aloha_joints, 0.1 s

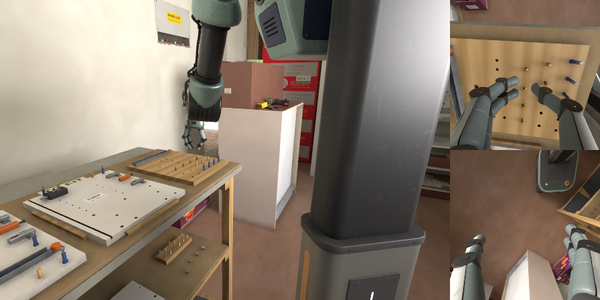R joints -16 88 130 78 -79 -50, 353 -377 280, 0 0 -100, 0 100 0, 126, tips 0 -75 146, 12 74 147, -12 74 147. L joints 23 6 75 4 -92 51, 566 292 99, 10 2 -99, -60 -80 -8, 19, tips 0 19 146, 12 -17 147, -12 -17 147. Torso joints 900. Base. Camera -476 328 393, 94 -16 -29, -16 -99 0
[0.402, 0.107, 1.314, 0.077, -1.610, 0.893, 0.15, 0.000, 0.019, 0.146, 0.012, -0.017, 0.147, -0.012, -0.017, 0.147, -0.275, 1.528, 2.263, 1.360, -1.387, -0.866, 1.00, 0.000, -0.075, 0.146, 0.012, 0.074, 0.147, -0.012, 0.074, 0.147, 0.900, 0.000, 0.000, 0.000]

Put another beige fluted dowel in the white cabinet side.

[0.415, 0.123, 1.279, 0.099, -1.592, 0.886, 0.15, 0.000, 0.019, 0.146, 0.012, -0.018, 0.147, -0.012, -0.017, 0.147, -0.147, 1.274, 2.271, 1.246, -1.651, -0.905, 1.00, 0.000, -0.075, 0.146, 0.012, 0.074, 0.147, -0.012, 0.074, 0.147, 0.900, -0.012, -0.032, -0.002]
